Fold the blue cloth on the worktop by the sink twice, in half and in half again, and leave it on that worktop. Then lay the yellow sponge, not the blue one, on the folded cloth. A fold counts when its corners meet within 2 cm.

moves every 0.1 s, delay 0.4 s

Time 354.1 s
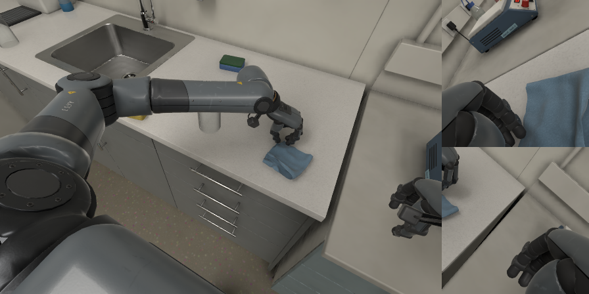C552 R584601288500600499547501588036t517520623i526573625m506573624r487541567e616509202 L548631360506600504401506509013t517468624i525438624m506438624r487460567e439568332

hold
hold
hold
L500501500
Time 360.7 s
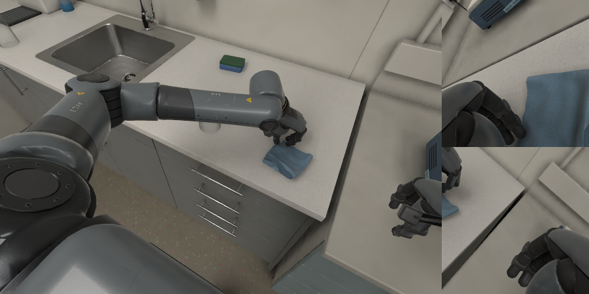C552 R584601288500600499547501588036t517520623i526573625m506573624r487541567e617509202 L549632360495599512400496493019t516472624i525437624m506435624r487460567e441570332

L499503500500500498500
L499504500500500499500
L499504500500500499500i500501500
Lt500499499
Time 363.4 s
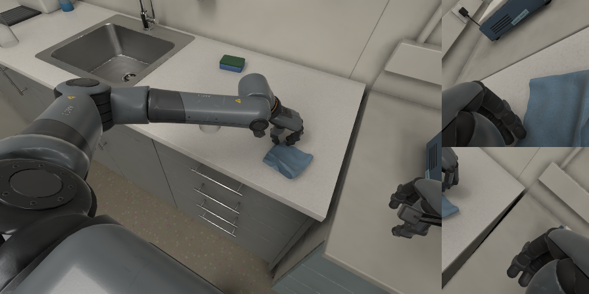C552 R584601288500600499547501588036t517520623i526573625m506573624r487541567e616509202 L549632360503599511400504495018t516471624i525438625m506435624r487460567e438570331

L500503500t500502498
hold
Lt500501500
Lt500500501
Lt500499501
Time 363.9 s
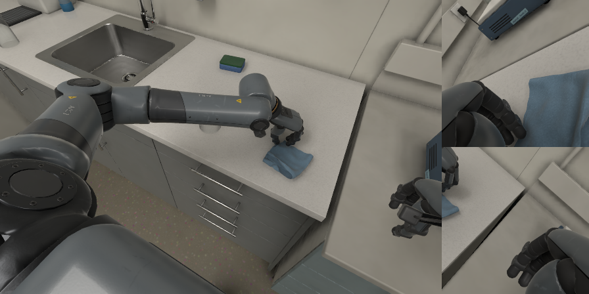C552 R584601288500600499547501588036t517520623i526573625m506573624r487541567e616509202 L549632360503599511400503495019t516472623i525439624m506435624r487460567e438570331

hold
Lt500498501
Lt501497501
L500500500t501496501
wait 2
L500501500t500500498
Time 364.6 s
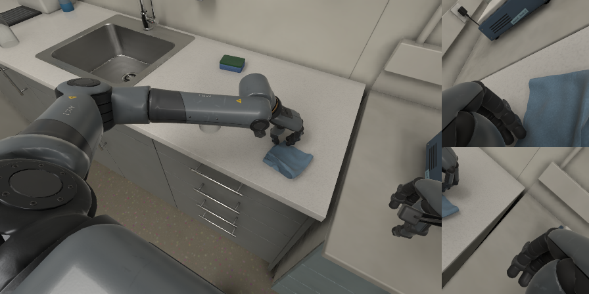C552 R584601288500600499547501588036t517520623i526573625m506573624r487541567e617509202 L549632360503599511400503495019t516472624i525439625m506435624r487460567e439570331

Lt500502497
Lt500499499m500503500
L500500500500500501500t500496500i500501500m500501500
Lt501488499i500505499m500504499r500500498
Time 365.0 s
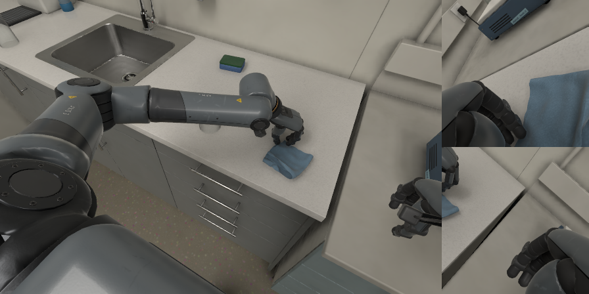C552 R584601288500600499547501588036t517520623i526573625m506573624r487541567e616509202 L549632360502599511400503495016t517470624i525438625m506435624r487460567e439570331

Lt500500501i500499500m500502500r500500499
Lt501498499i500503499m500503499
L501501500t501493497i500506498m500506498r500500497
Lt501492498i500506499m500504499
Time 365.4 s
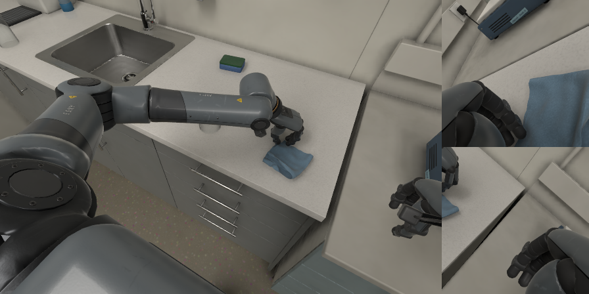C552 R584601288500600499547501588036t517520623i526573625m506573624r487541567e616509202 L549632360501599511400502495011t517465623i525440624m506437624r487460567e439570331

L500501500t500497500i500502500m500501500r500500497
Lt499503501i500499501r500500497
L499501500t499504501m500499501
Lt500504501m500499501r500499498
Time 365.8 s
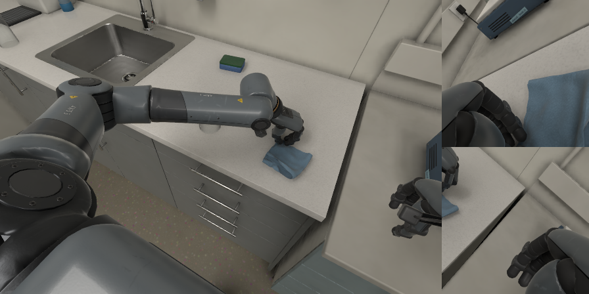C552 R584601288500600499547501588036t517520623i526573625m506573624r487541567e616509202 L549632360501599511400502495000t518459621i524445623m506442622r487460563e439570331

L500502500t500503501i500498501r500499500
Lt500503501r500500501
Lr500500502
Lr500501503
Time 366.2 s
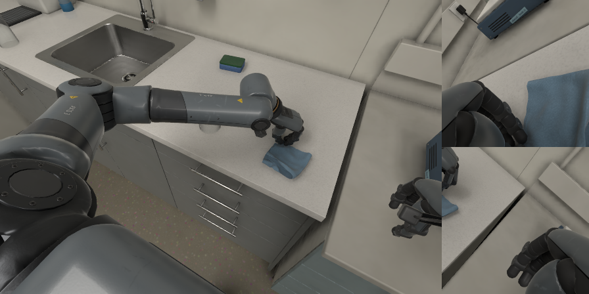C552 R584601288500600499547501588036t517520623i526573625m506573624r487541567e616509202 L549632360502599511400502495004t517463622i524445624m506441624r487459561e439570331

Lt500502501m500499501
Lr500500502
L500501500
L500499500r500500501
L500496500m500501500r500500501
L500493500
L500492500r500500501
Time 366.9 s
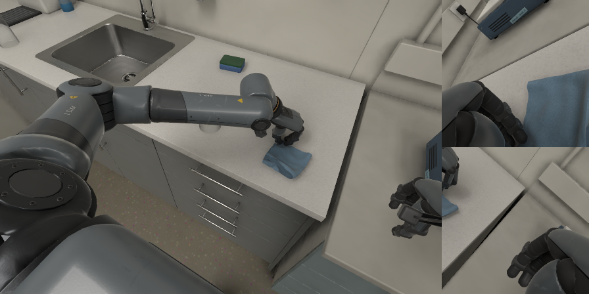C552 R584601288500600499547501588036t517520623i526573625m506573624r487541567e616509202 L549632360502599511400502495005t517464623i524445624m506440625r487459564e439570331

L500493500t500503500i501495500m500497500r500500502
Lm500497500
L500498501
hold
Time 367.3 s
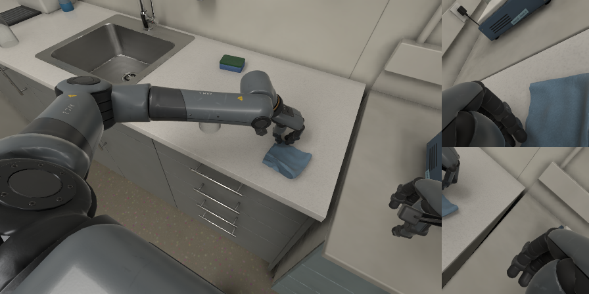C552 R584601288500600499547501588036t517520623i526573625m506573624r487541567e616509202 L549630360502599511400502495007t517466624i524443624m506441625r487459565e439569331

hold
hold
L500498501499502500500t500505500i501495500m500495500
L500495502498503499500t500508500i501492500m500492500
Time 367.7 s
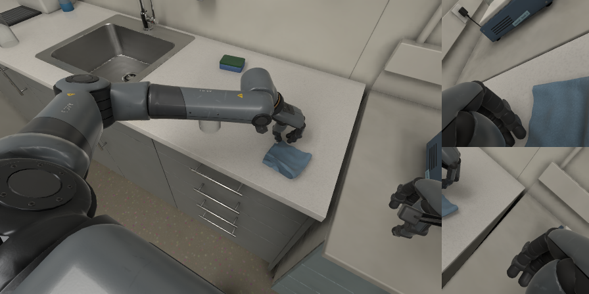C552 R584601288500600499547501588036t517520623i526573625m506573624r487541567e616509201 L549629360501599511400502495014t517468623i525438624m506438625r487459567e439569331

L500493504498504499500
L500492504497505499500
L500493503497505498500
L501495502498503498500
hold
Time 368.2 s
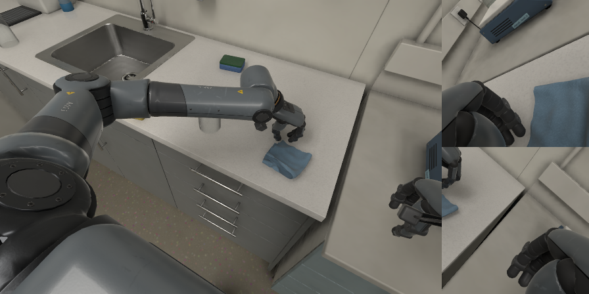C552 R584601288500600499547501588036t517520623i526573625m506573624r487541567e616509202 L549627361503600509400503498025t517474623i525433624m506432625r487459567e439567332

hold
hold
hold
hold
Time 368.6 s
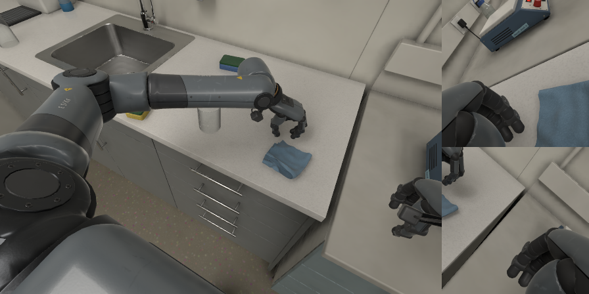C552 R584601288500600499547501588036t517520623i526573625m506573624r487541567e616509202 L549625362505600505400505504029t517476623i526430624m506430625r487459567e439566333

L499501500
hold
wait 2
L499500499500497501500t500495500i500504500m500505500
L498501499500492501500
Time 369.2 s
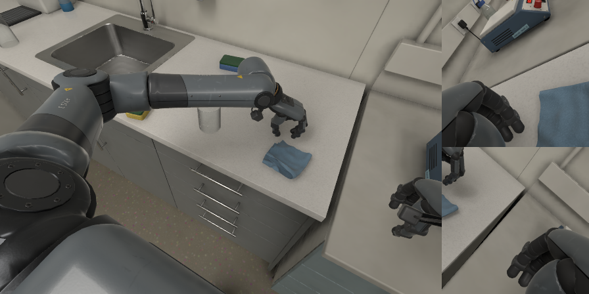C552 R584601288500600499547501588036t517520623i526573625m506573624r487541567e616509202 L549625362505600505400505504029t517476623i526430624m506430625r487459567e439566333

L497502499501488501500t500495500i500504500m500505500
L497502499501485501500t500496500i500504500m500504500
L497502498501484501500t500499499i500501500m500502499
L497502498501484501500t501490498i500505499m500506498r500500498
L497502498501484501500t499500500i500499500m500501500r500501500
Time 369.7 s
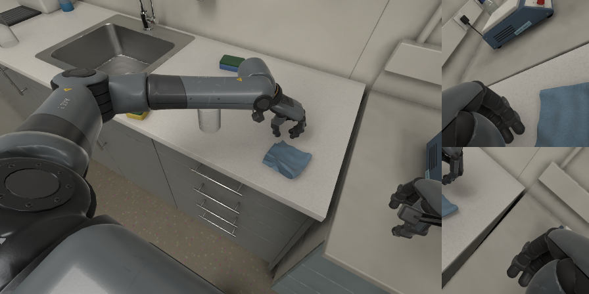C552 R584601288500600499547501588036t517520623i526573625m506573624r487541567e616509202 L548625362504600506400504496021t517472623i525434624m506434625r487459567e438567332

L497502498501484500500t500493498i500504499m500504499r500500499
L497502499501484500500t499503501i500500501m500498501r500500501
L497501499501485501500t500498500i500501500m500501500r500499500e502507498
L497502499501486501500t501492498i500503499m500504499r500500497
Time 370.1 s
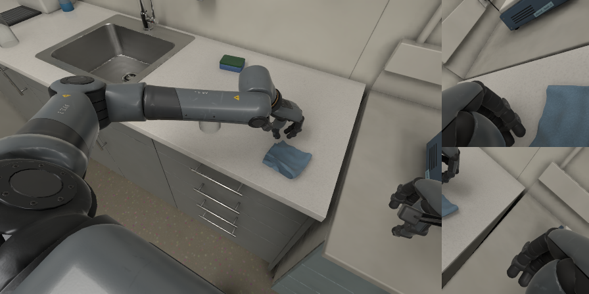C552 R584601288500600499547501588036t517520623i526573625m506573624r487541567e616509202 L547626361500600508404502472011t517466622i525438624m506439624r487459566e436571330

L498502498501487501500t500503501i500499500m500499500r500500501
L499501498501489501500i500499501m500497501
L499501499501492500500i500498501r500500502
L499501500
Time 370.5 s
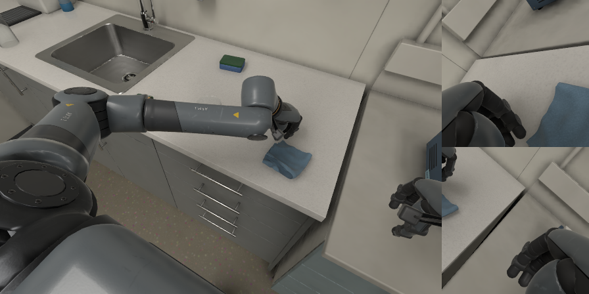C552 R584601288500600499547501588036t517520623i526573625m506573624r487541567e616509201 L545627361497600509414502450010t517465623i525438624m506440624r487459566e437575329

hold
hold
hold
L500503499500499501500
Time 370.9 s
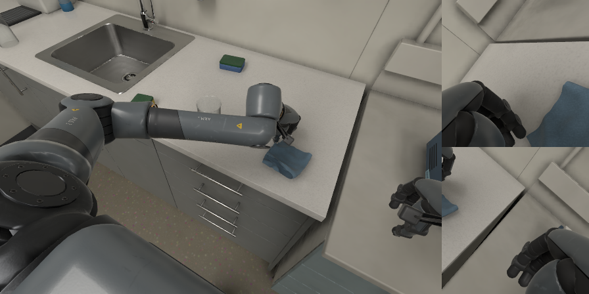C552 R584601288500600499547501588036t517520623i526573625m506573624r487541567e616509201 L545628360495599510422502438014t517468623i525438625m506438625r487460567e438577328

L500506499500498501500
L500506499
L500506500
L500505500
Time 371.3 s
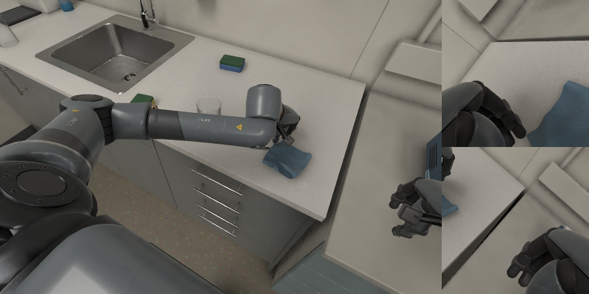C552 R584601288500600499547501588036t517520623i526573625m506573624r487541567e616509201 L545628360495599510422502437014t517469624i525438625m506438625r487460567e438577328

L500503500
hold
hold
hold
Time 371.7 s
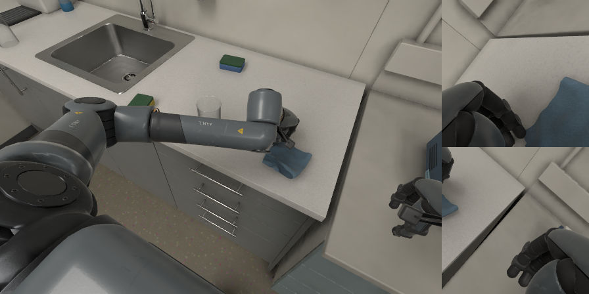C552 R584601288500600499547501588036t517520623i526573625m506573624r487541567e616509201 L545631360494599510423502436014t517469624i525438625m506438625r487460567e438579327

L500501500
L500503500
L499504500
L499504500
L500504500
L500505500
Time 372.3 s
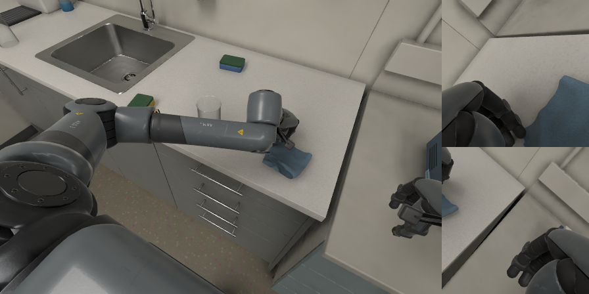C552 R584601288500600499547501588036t517520623i526573625m506573624r487541567e616509201 L545631360494599510423502436014t517469624i525438625m506438625r487460567e439579327

hold
hold
Lt501500500
hold
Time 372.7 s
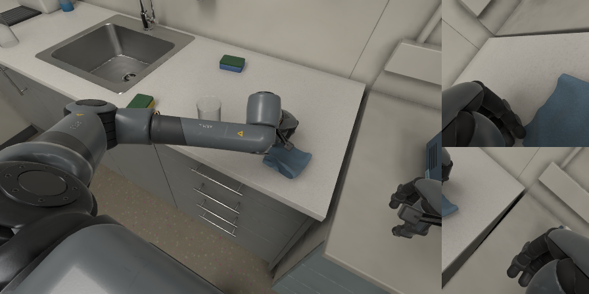C552 R584601288500600499547501588036t517520623i526573625m506573624r487541567e617509202 L545632361495599510423502436014t516469624i525438624m506438625r487460567e439580327

L499505500
Lt501499500i500499501
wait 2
Lt501495500i500505500m500505500
Li499506500
Lt500495500i499506500m500505500
Lt500495500i499506500m500505500
L498506500t500495500i499506500m500505500
Lt500495500i499507499m500506500
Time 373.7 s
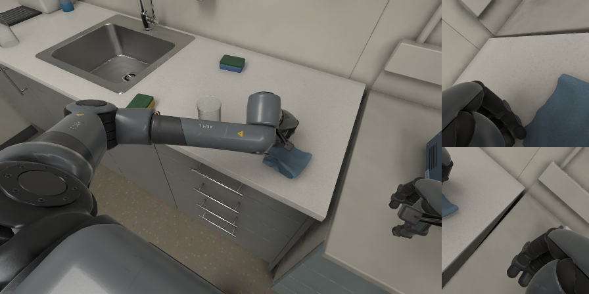C552 R584601288500600499547501588036t517520623i526573625m506573624r487541567e617509202 L545632361495599510423503436010t517467624i525440625m506440625r487460567e439580327

L498506500499500501500t500495500m500506500
Lt500495500m500506500
Lt500494500i500503499
L499505501t501492497i500506498m500504497
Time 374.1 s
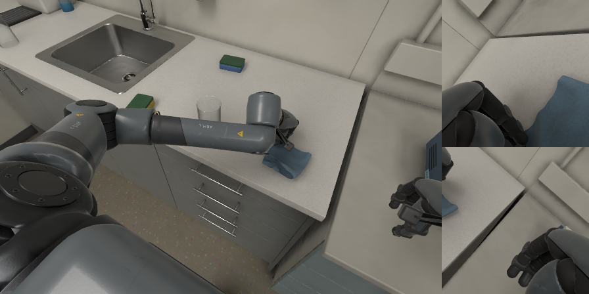C552 R584601288500600499547501588036t517520623i526573625m506573624r487541567e616509202 L545632361495599510423503436000t517461624i524447626m506446625r487460567e439580327

Lt502481492i499512495m500510494r500500497
Lt504472487i499517493m500514492
Lt504470486i499517493m500514492r500500497
Lr500500497
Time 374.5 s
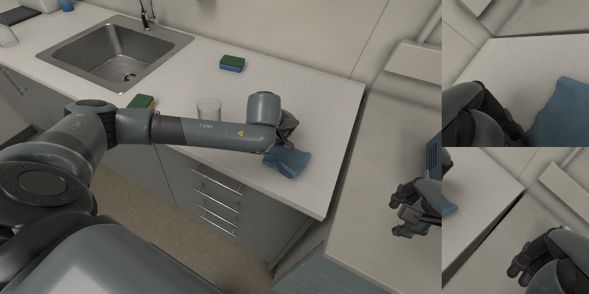C552 R584601288500600499547501588036t517520623i526573625m506573624r487541567e617509202 L545632360495599510423502437000t516459625i524449625m506451626r487460567e439579327

Lr500500497
L498505501r500500497
Lr500500497
hold
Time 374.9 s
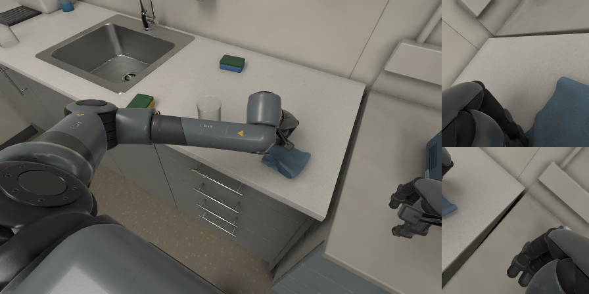C552 R584601288500600499547501588036t517520623i526573625m506573624r487541567e616509202 L545632360495599509423502437000t516458624i524451625m506453624r487459563e439579327

Lr500499497
hold
hold
Lr500499499
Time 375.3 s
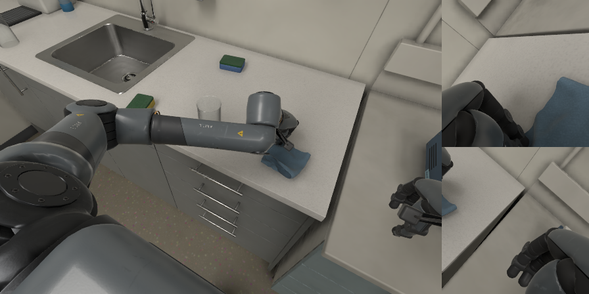C552 R584601288500600499547501588036t517520623i526573625m506573624r487541567e616509202 L545632360495599510423502437000t516458624i524451625m506453624r487459559e439580327

L498503501
L499502501r500499499
L499501501
L499500500
L499499500
L500499500
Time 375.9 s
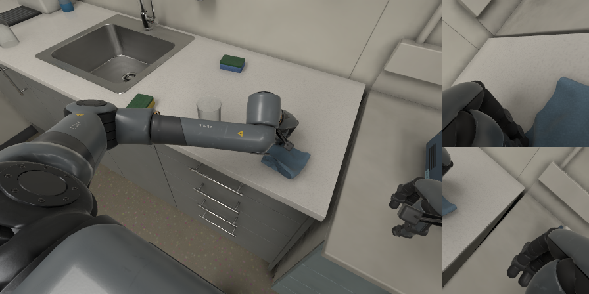C552 R584601288500600499547501588036t517520623i526573625m506573624r487541567e616509202 L545632360495599509423502436000t515458624i524451625m506453624r486458557e439579327

Lt505474488i499514493m500511493
Lt505472487i499515493m500512492
Lt505471486m500513492
L500499500t505472487i499514494
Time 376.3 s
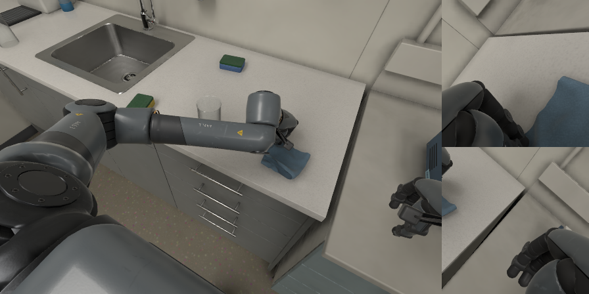C552 R584601288500600499547501588036t517520623i526573625m506573624r487541567e616509201 L545632360494599509423502436000t515458624i524451625m506453624r486457556e438579327

L501497500t504478490i499512495m500508494r500500502
L501494499500500499500t502494496i500501498m500496499r500501505
L501494499t501508500i500496499m500486502r500502509
L500496500t501511500i501490500m500487501r500502507
L500497500i501491501m500491500r500501505
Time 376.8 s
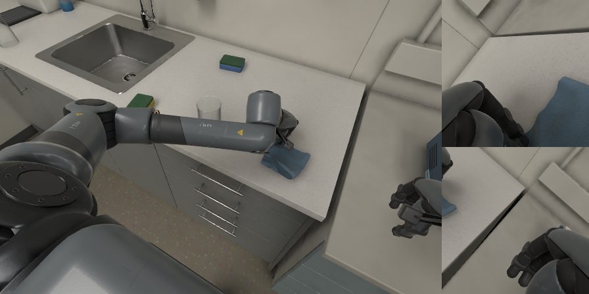C552 R584601288500600499547501588036t517520623i526573625m506573624r487541567e616509201 L545632360494599509423502436000t516457624i524450625m506453624r486457556e439579327

L500496500i501494500
L500495500i500498500
L500494500
L500493500
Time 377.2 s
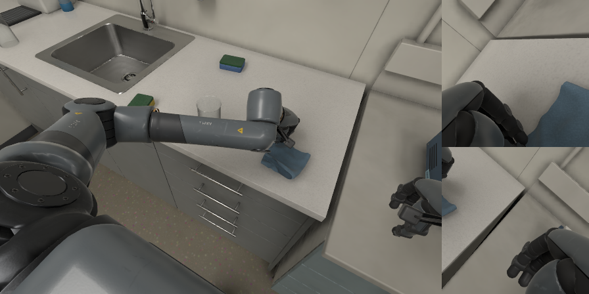C552 R584601288500600499547501588036t517520623i526573625m506573624r487541567e616509201 L545629360495599509423502436006t517464623i524443624m506440625r487460565e438578327

L500493500
L500495500
hold
hold
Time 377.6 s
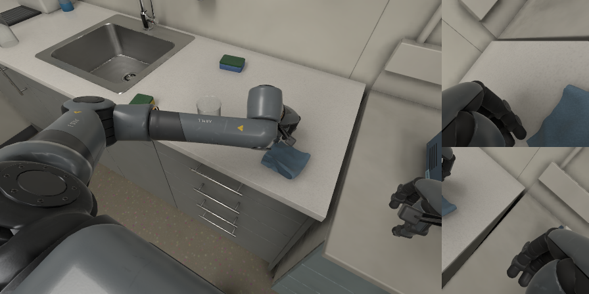C552 R584601288500600499547501588036t517520623i526573625m506573624r487541567e616509201 L545627360495599509423502436012t517468623i525439625m506439624r487460566e438577328

hold
L500500500500504500500t500505500i500495500m500495500
L501500501500509500500t500509500i501491500m500491500
L502499502500513499500
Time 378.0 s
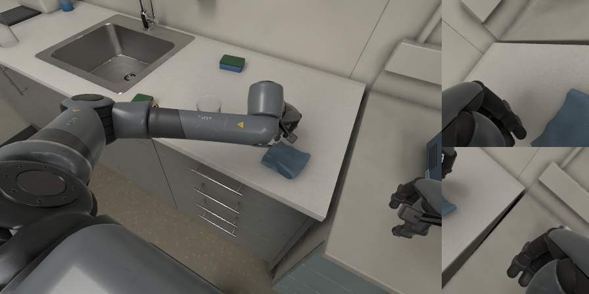C552 R584601288500600499547501588036t517520623i526573625m506573624r487541567e616509201 L545625360495599509423502436012t517468623i525439625m506439624r487460566e438577328

L503499502499515498500
L502499502499516499500
L502500501499516499500
L503500501499516499500
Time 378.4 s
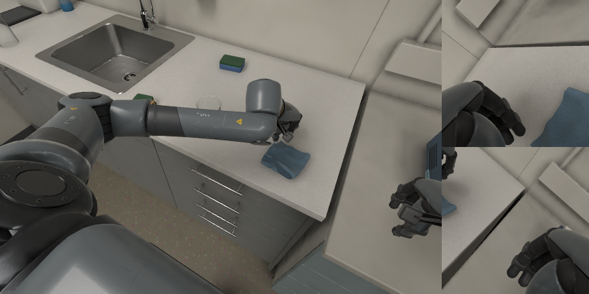C552 R584601288500600499547501588036t517520623i526573625m506573624r487541567e616509202 L546625361497599510416503446027t517475623i525431625m506431624r487460566e437575328

L503499502499516499500
L503499502499515499500
L502499502499513499500
L501499502499511499500
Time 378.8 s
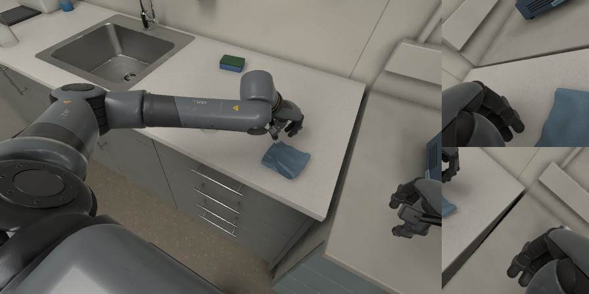C552 R584601288500600499547501588036t517520623i526573625m506573624r487541567e616509201 L547625361501600508405504469030t517476623i526430625m506430624r487460566e436571330

L501499501499508499500e502492503
L501499500500504500500
L500500500
hold
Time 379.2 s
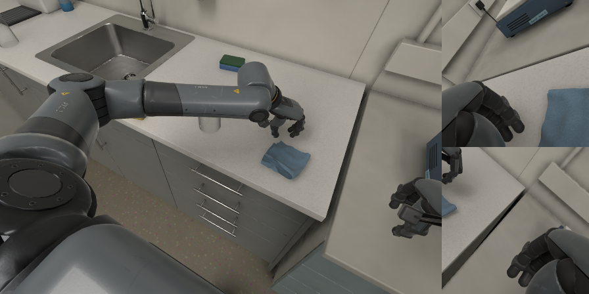C552 R584601288500600499547501588036t517520623i526573625m506573624r487541567e616509201 L548625362504600506401505489030t517477623i526430625m506430624r487460566e437567332

hold
L499499499499495500500
L497499497499490500500
L496500495499486500500
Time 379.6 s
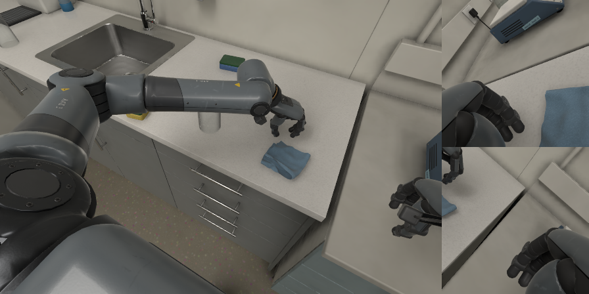C552 R584601288500600499547501588036t517520623i526573625m506573624r487541567e616509202 L548625362504600506400505492030t517477623i526430625m506430624r487460566e437566332

L496500494499483500500
L496500493498482500500
L496499493498482500500
L496499494498482500500
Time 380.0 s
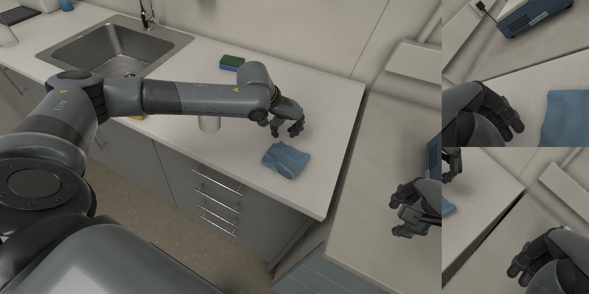C552 R584601288500600499547501588036t517520623i526573625m506573624r487541567e616509201 L547625361503600505402505479030t517477623i526430625m506430624r487460566e436568331

L496500494498482500500
L496500494499482500500
L496500494499482500500
L496500494498483500500
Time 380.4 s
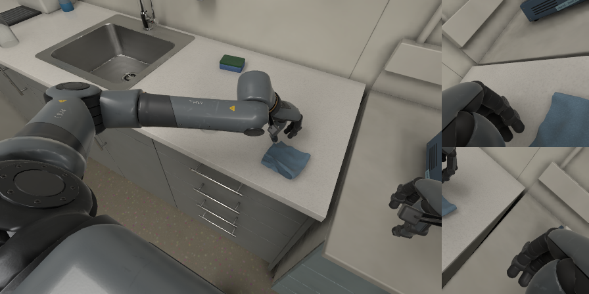C552 R584601288500600499547501588036t517520623i526573625m506573624r487541567e616509202 L545625358502600503412503452030t517477623i526430625m506430624r487460566e434572329

L496499495498485500500
L497500496499489501500
L498500497500492501500
L499500499500495500500
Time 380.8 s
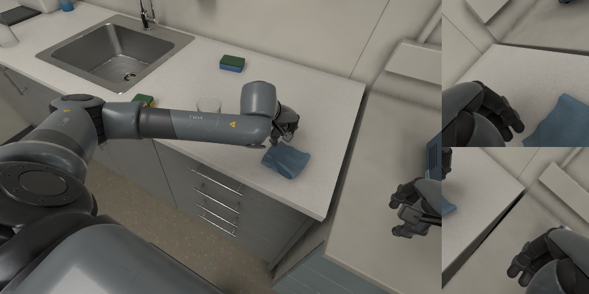C552 R584601288500600499547501588036t517520623i526573625m506573624r487541567e616509202 L544624355502600501428502430030t517477623i526430625m506430624r487460566e435577327

hold
L500500500
hold
Lt500499500i500501500m500502500
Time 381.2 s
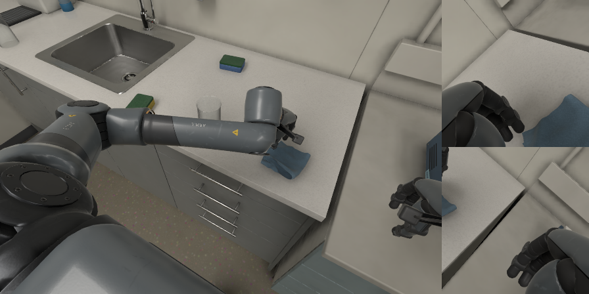C552 R584601288500600499547501588036t517520623i526573625m506573624r487541567e616509202 L542624354501600501438501421030t517477623i526430625m506430624r487460566e436579326

L500505500500501500500t500496500i500503500m500501500e500498501
L500510499500501501500t500499500i500501500m500501500
L499511500t500496500i500503500m500501500
L500509500t500501500i500499500
L500507500i500499500
L500505499i500499500
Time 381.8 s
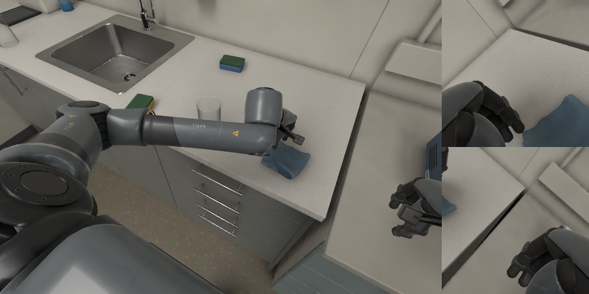C552 R584601288500600499547501588036t517520623i526573625m506573624r487541567e616509202 L542626354501600501438501422026t517475623i525432625m506431624r487460566e436579326

L500503499
L500502500m500499500
hold
hold
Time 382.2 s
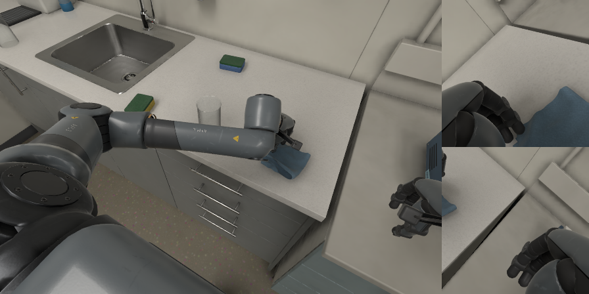C552 R584601288500600499547501588036t517520623i526573625m506573624r487541567e616509201 L542630354500600501438501422026t517475623i525431625m506432624r487460566e436581325

hold
Lt500496500i499506499m500504500
Li499506500
Lt500496500m500504500
